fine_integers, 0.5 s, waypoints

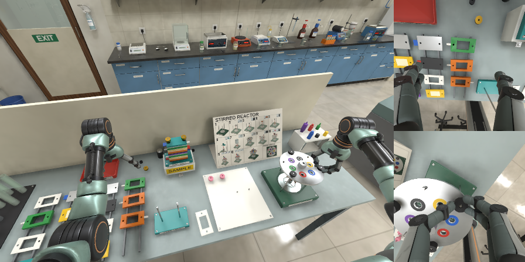R 433 -654 190, 0 0 -100, -83 -55 0, 13, tips 0 -16 144, 12 14 146, -12 16 146. L 603 217 202, 0 0 -100, 0 -100 0, 126, tips 0 75 145, 12 -74 147, -12 -74 147. Base. Head -12 42. Camera 136 -21 795, 72 -16 -67, -21 -98 0
43270,-65364,18951,-27691,14825,86,1331,0,-1552,14401,1151,1405,14559,-1152,1572,14631,60315,21710,20248,31407,-4,49,12610,0,7514,14545,1152,-7408,14653,-1151,-7408,14653,0,0,0,-2164,7371

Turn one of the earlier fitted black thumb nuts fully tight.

43247,-65344,18988,-27587,14982,89,2011,0,-1993,14447,1152,1795,14598,-1152,1936,14679,60282,21753,20276,31397,-3,53,12610,0,7516,14543,1152,-7410,14652,-1152,-7410,14652,-6,13,2,-2164,7371
